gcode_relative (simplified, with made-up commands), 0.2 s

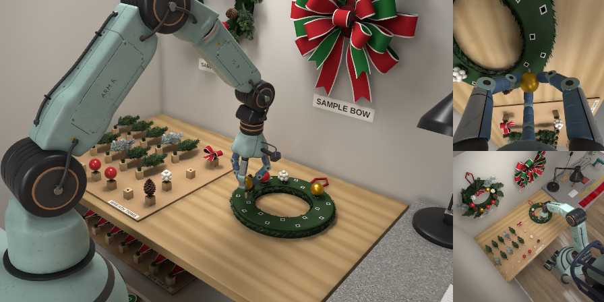R 499 -110 95, 2 5 -100, -74 67 2, 28, tips 0 -21 146, 20 12 146, -19 11 145. Base. Camera -393 -678 690, 73 52 -43, 59 -80 3

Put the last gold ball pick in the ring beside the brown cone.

G91 G1 X0.7 Y-1.3 Z-1.0 A0.0 B0.0 C0.0 S12.7
